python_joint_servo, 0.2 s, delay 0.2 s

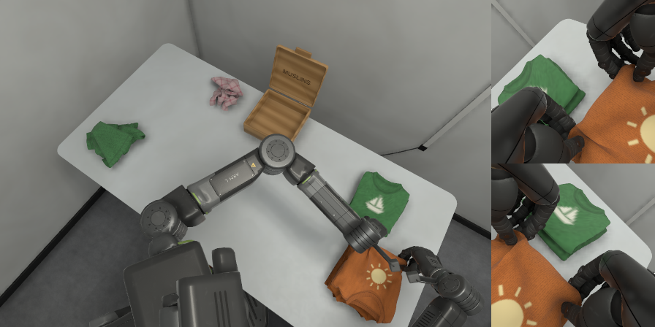R joints 79 17 -51 51 75 -79 -28, 653 -117 83, -20 -2 -98, 59 80 -13, 2, tips 17 42 123, 22 60 126, 4 58 125, -12 52 122, -28 54 109. L joints 101 13 -102 83 63 -70 95, 588 -17 83, -10 -17 -98, -96 -23 13, 0, tips 17 -44 123, 16 -60 127, 4 -53 124, -13 -49 122, -28 -51 109. Torso joints 188. Base. Camera 179 -12 1072, 15 38 -91, 92 -40 -1
right.servo_j([1.373, 0.303, -0.884, 0.882, 1.303, -1.375, -0.480])
right.gripper.move(0.002)
right.move_thumb(0.017, 0.042, 0.123)
right.move_index(0.022, 0.060, 0.126)
right.move_middle(0.004, 0.058, 0.125)
right.move_ring(-0.012, 0.052, 0.122)
right.move_little(-0.028, 0.054, 0.109)
left.servo_j([1.759, 0.230, -1.783, 1.456, 1.098, -1.224, 1.651])
left.gripper.move(0.000)
left.move_thumb(0.017, -0.044, 0.123)
left.move_index(0.016, -0.060, 0.127)
left.move_middle(0.004, -0.053, 0.124)
left.move_ring(-0.013, -0.049, 0.122)
left.move_little(-0.028, -0.051, 0.109)
torso.move(0.188)
base.move(0.000, 0.000, 0.000)

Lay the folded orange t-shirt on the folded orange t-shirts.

right.servo_j([1.423, 0.201, -0.908, 0.683, 1.277, -1.354, -0.553])
right.gripper.move(0.000)
right.move_thumb(0.018, 0.068, 0.109)
right.move_index(0.020, 0.042, 0.119)
right.move_middle(0.005, 0.049, 0.121)
left.servo_j([1.727, 0.229, -1.776, 1.372, 1.132, -1.189, 1.568])
left.move_thumb(0.019, -0.070, 0.109)
left.move_index(0.019, -0.037, 0.118)
left.move_middle(0.004, -0.047, 0.121)
left.move_little(-0.027, -0.052, 0.109)
